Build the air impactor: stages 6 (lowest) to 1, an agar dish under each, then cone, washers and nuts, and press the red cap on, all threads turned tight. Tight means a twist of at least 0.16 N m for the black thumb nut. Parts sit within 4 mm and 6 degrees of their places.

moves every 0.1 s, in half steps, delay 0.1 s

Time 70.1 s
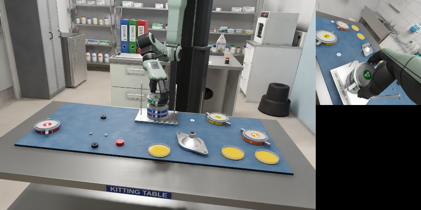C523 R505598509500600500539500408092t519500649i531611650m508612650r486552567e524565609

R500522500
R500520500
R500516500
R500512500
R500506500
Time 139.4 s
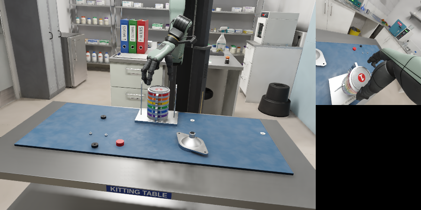C523 R505577509500600500417500445105t519494649i531619650m508618650r487548577e526569600

Rr500500502
R500498500t500500499m500498500
R501484498t500503500i500497500m500495500
R505466495t500507500i500493499m500491500
R512454481t500510500i500490499m500490500
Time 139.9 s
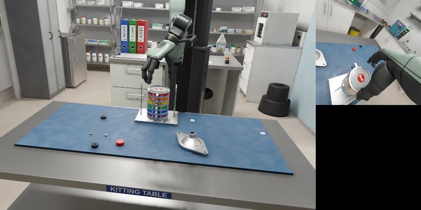C523 R505575509500600500417500445101t520495648i531616650m508615650r487548580e526569599

R521456462t500511500i500490499m500489500
R532480440t500511500i500490500m500489500
R543508425t500511500i500490500m500489500
R548526420t500511500i500489500m500489500
R549534417498502500500t500511500i500489500m500489500
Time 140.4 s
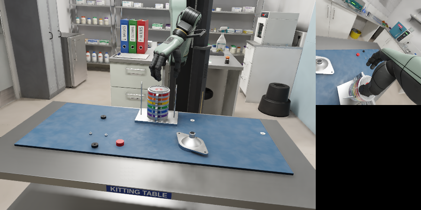C523 R514570494500600501417501445068t520512649i531600650m508598650r487548580e529566583

R549536417498502500500t500510500i500489500m500489500
R547536416t500509500i500494500m500495500
R547538416t500502500i500496500m500496500
R549538415t500502500i500497500
R549538417t500499500i500501500m501500500
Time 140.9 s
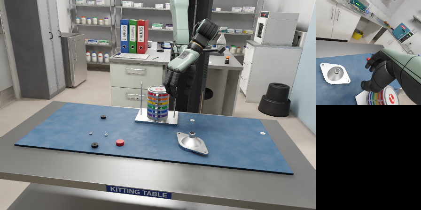C523 R527580471500600501416500446044t520524649i531588650m508586650r487548580e535560569

R548538420t500505499i500499500m500498499r500500499
R541548432498502499500t500501500m500499500r500501500
R530556447t500501500i500500501
R517552469t500508499i500497499m500496499r500500499
R505538488t500501500i500499500m500501500r500499500
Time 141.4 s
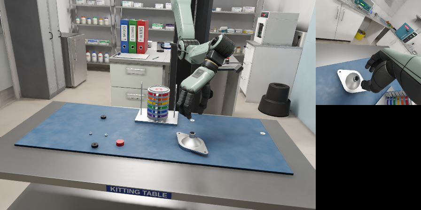C523 R538593453500600501415501447041t520526648i531587650m508585650r487549580e541551555

R500520498t500503500i500497500m500499500
R498506500498500500500t500497501i500500501m500502501r500500501
hold
hold
R500502500m500501500
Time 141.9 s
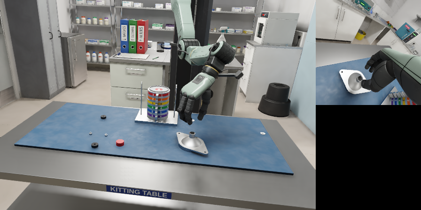C523 R538597452500600500415500447038t520527649i531585650m508585650r487548580e541551554

R500510502e500510502
R500522502e500524502
R500526500e500530500
R500518498e500520500
hold
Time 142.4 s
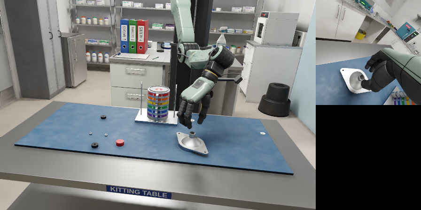C523 R539601452500600500415500447039t520527649i531585650m508585650r487548580e541555555

hold
hold
hold
hold
R500514500
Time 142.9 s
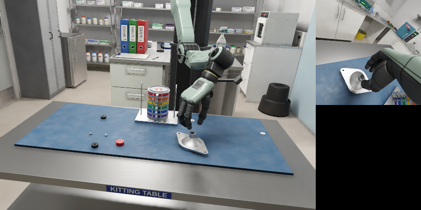C523 R538602452500600500415500447039t520527649i531585650m508585650r487548580e541556555

R498528500
R499538502
R500542500
R500536500
R500524500
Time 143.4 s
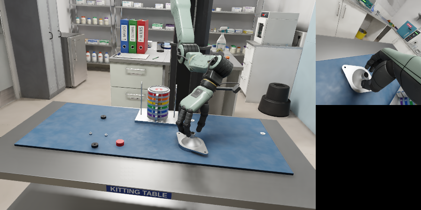C523 R538611452500600501415500447039t520527649i531585650m508585650r487548580e541556555

hold
hold
R500500500
hold
R500500500t500502500i500497500m500498500
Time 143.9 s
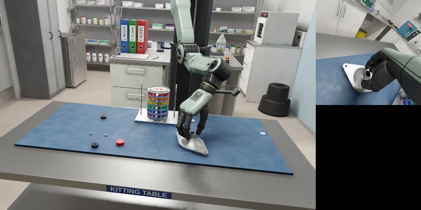C523 R538613452500600500415500447039t520527649i531585650m508585650r487548580e541556555

Rt500506500i500494500m500495500
Ri500494500m500495500
Rt500505500i500494500m500495500
Rt500505500i500494500m500495500
Rt500504500i500494500m500495500
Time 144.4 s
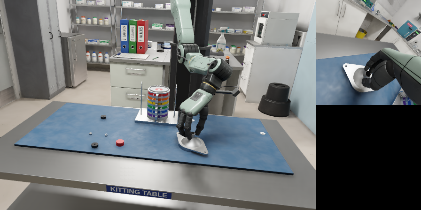C523 R538613452500600500415500447026t520533649i531578650m508580650r487548580e541556555

Rt500504500i500493500m500495500
Rt500505500i500496500m500495500
Rt499505500i500499499m500495500
Rt499500500m500498500
Rt500507498i499493498m500497498r500500499
Rt501513496i499489498m500495497r500500496
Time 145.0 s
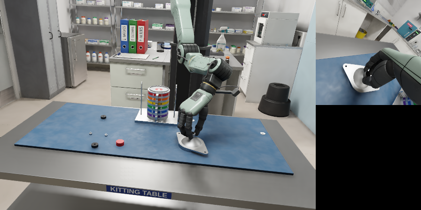C523 R538613452500600500415500447017t520538649i531574650m508573651r487548580e541556555

Rt501514495m500494497
Rt502514496r500500496
Rr500500497
Rt502514496i498492497m499494498r500500497
Rr500500497
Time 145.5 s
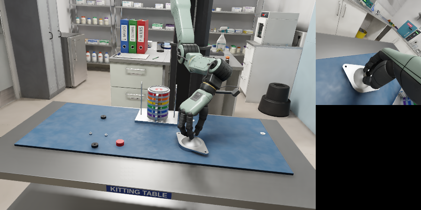C523 R538613452500600500415500447014t519539649i532571651m508572649r487548575e541556556

R500496500r500501497
R500484500500498500500
R500468500r500501497
R497444503500492500500t503516495i498491497m500494497r500501497
R496422507500486500500t503518495i498490497m500493497
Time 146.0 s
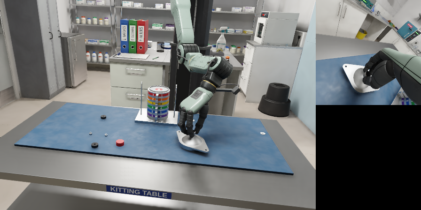C523 R538610452500600500416500446013t519539649i532571650m508572650r487549571e541557556

R491410515500482500500t503520493i497489496m500492496r500501498
R486406524500480500500t503520494r500502499
R478408535502476500500t503519494
R474414544502474500500
R467424556500472500500
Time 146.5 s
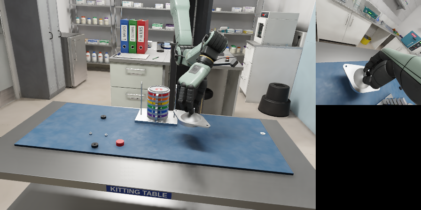C523 R535586457500600500427500432013t520539649i531571650m508572649r487552567e537560560

R460432564500470500500
R456444571502470500500
R454452578502470500500
R452462580502470500500
R451468583502472500500
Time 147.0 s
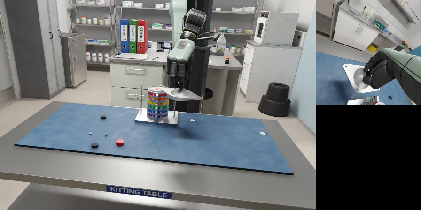C523 R524569475500600499449499414013t520539649i531571650m508572649r487552567e530566571

R449472583502472500500
R449474583502472500500
R451476583502476500500
R454484580502478500500
R462508563502480500500
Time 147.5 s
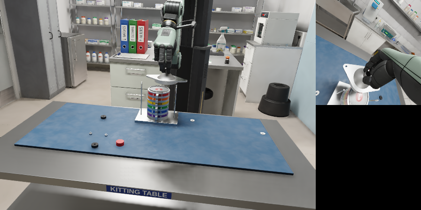C523 R511561498500600499473499404013t520539649i531571650m508572649r487552567e522571583

R472532546502486500500
R484538525502490500500
R494534510502494501500
R499520502
R500506500
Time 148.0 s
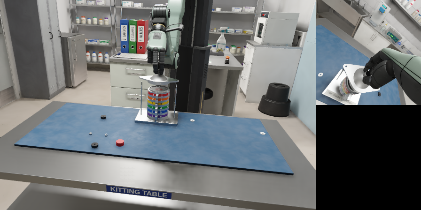C523 R504567509500600500486500401013t520539649i531571650m508572649r487552567e521573595

hold
hold
hold
R502502500500496500500
R502506500500494500500
R500510500500494500500
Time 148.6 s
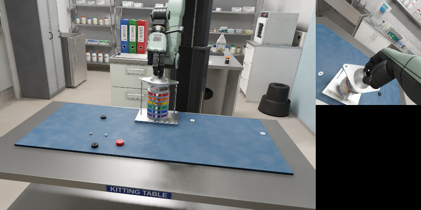C523 R505569509500600500487500401013t520539649i531571650m508572649r487552567e521574596

R500510500
R500510500
R500510500
R500510500
R500508500
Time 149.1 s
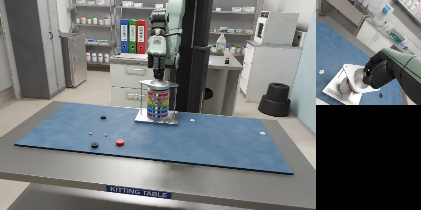C523 R505572509500600500490500401013t520539649i531571650m508572649r487552567e522574598

R500508502
R500508502
R500508500
R500508500
R500506500
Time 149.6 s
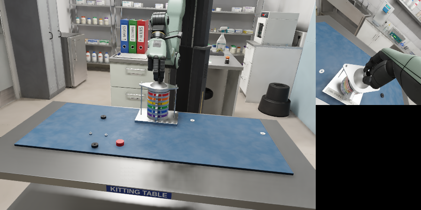C523 R505575509500600500490500401013t520539649i531571650m508572649r487552567e522574601

hold
Ri498488496m500493498
hold
R500502500t502517495i498490497m500494498
R500500500t501507498i499496499m500498499
Rt500499500i499500500m500500499
R500498500i499501500m500501500
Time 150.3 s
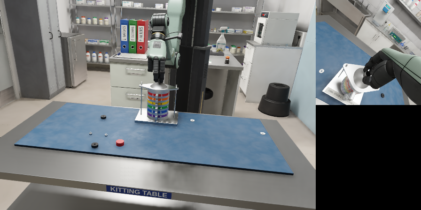C523 R505576509500600500490500401014t520539649i532571651m508572650r487552567e522574601

Rm500501500
R500492500t500500499i500501500m500501500
R500482500t500498500i500502500m500502500
R500468502t500495500i500507499m500507500r500499502
R500458500t500491500i500511499m500511500r500497507
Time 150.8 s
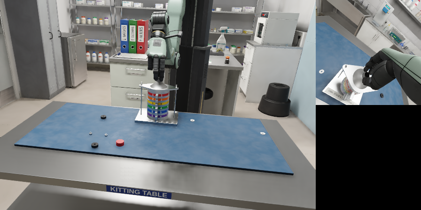C523 R505573509500600500490500401019t520536649i531574651m508574650r487552568e522574600

R500460500t500494500i500508499m500508500r500497508
R500468500m500503500r500498508
R500482500r500499505
R500494500r500500504
Rr500500502
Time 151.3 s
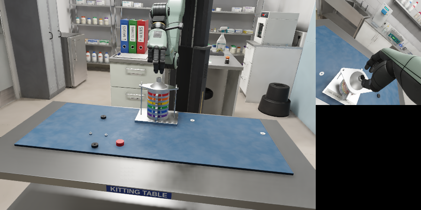C523 R505565509500600500489500401035t519529649i531583650m508583650r487548578e520573592

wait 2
Rt500498501i499504502m500497499
Rt500486502i497517503m499483488
Rt500471502i496531502m499472467
Rt500464498i493531498m500473454
Rt500472496i493525495m501489458
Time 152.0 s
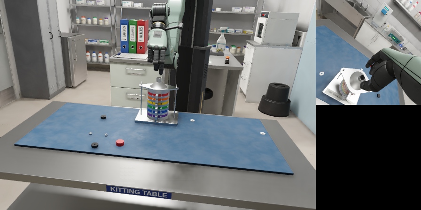C523 R505565509500600500490500401048t519515651i529600653m507565636r487548579e520573592

Ri493512496m501498477
Rm500499490
Rm500499494
Rt500499500
R502502500t500507502i500498501
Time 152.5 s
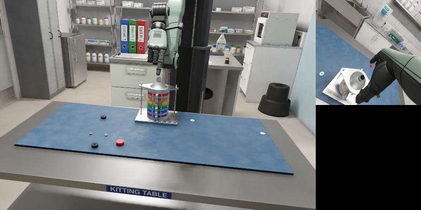C523 R505565509500600500490500401081t519488647i520625649m508552593r487548579e520573592

R516506496t500511502i500494502
R535514491t500514501i499491501
R559524487t500511500i499489501
R578530482t500509500i500490500
R588534480t500509500i500490500
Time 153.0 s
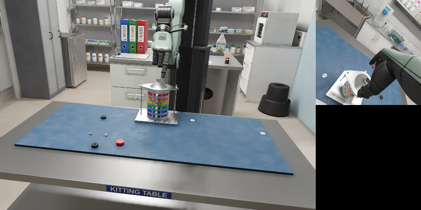C523 R512568507500600501489501401063t519502649i519615650m508552590r487548579e522573594

R589536477498498499500t500509497i500490500
R592538479t500510490i500489494
R592538479t502510485i501490489
R591538477t502508484i502491484
R591538477t502506489i502492486
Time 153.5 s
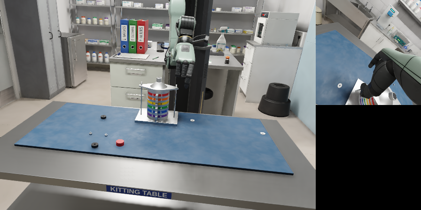C523 R537578501500600500490500400038t520517640i520597645m508552590r487548579e528574598

R594538478500498498500t501507494i502491491
R594536478t501507497i502490496
R592536479t500507499i501491499
R591536477t500507500i501495500
R591538477i500497500
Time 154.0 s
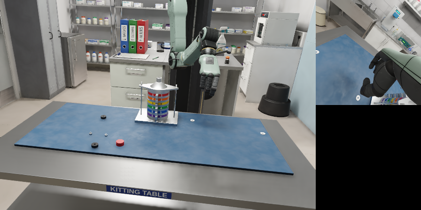C523 R563589495500600500491500400020t522528629i523582630m508552590r487548579e533573595

R591538477500498498500t500501500
R592538479t500501500
R591536477t500497500
R591536477t501502499i501496499m500500499r500500499
R591536477t500501500i500499500m500501500r500500501
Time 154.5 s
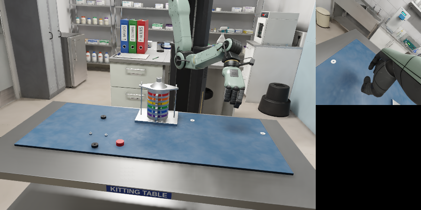C523 R588599489500600501492501400015t522532629i523580630m508552590r487548579e543571587

R591536477498498499500t500503499i500498499m500500499r499500500
R589538477t500501500i500502500m500500501r500500501
R583538479
R572534482i500501501
R544532487
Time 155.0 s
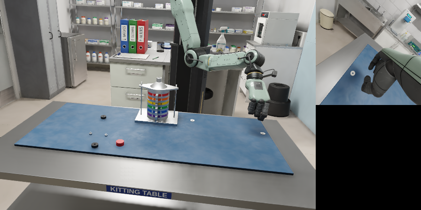C523 R613610483500600500493500400012t522534628i524579630m508552590r486548580e556564578

R517528494
R501516498
hold
R498500500500500500500
hold
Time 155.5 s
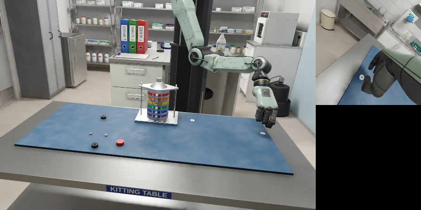C523 R620616481500600500493500400013t523534628i523579631m508552590r487548580e560562576

R500504500
R498520499
R498536499
R500542500
R500538500
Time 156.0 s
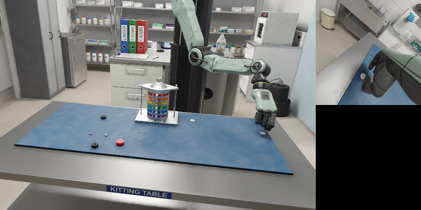C523 R620620481500600500493500400013t523534628i523579631m508552590r487548580e560562576

R500530500
R500518500
hold
R500502500
hold
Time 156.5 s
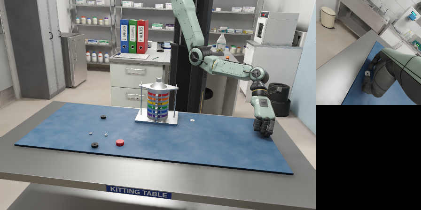C523 R620627481500600500493500400013t523534628i523579631m508552590r487548580e560562576

hold
Rt500502500i500498500
Rt500505500i500495500
hold
Ri501495500
Ri501495500
Ri501495500
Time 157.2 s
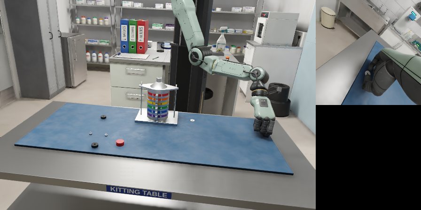C523 R620627481500600500493500400006t523538628i524574630m508552590r487548580e560562576

Rt499501500i500495500
Rt500499499i500499499m500500499r500500499
Rt500502498i500498498m500500496r500500497
Rt501502498r500500496
Rt501504499i501497499m500500496
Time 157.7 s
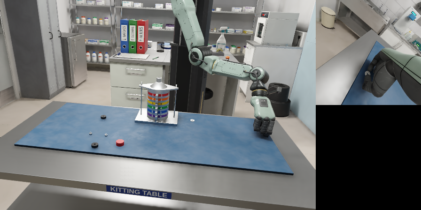C523 R620627481500600500493500400005t522538628i524571630m508552589r487549579e560562576

Rm500500496r500500497
Rm500500496r500500497
Rt501503499i500498499m500500496r500500497
Rm500501497r500501497
R500498500
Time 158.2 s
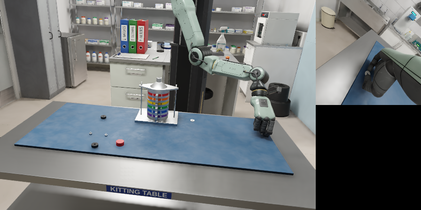C523 R620627481500600500493500400004t522538628i525571630m508552582r487549573e560562576

R500490500
R498480500
R494470501t500502499m500499501r500500501
R483462504
R455456511
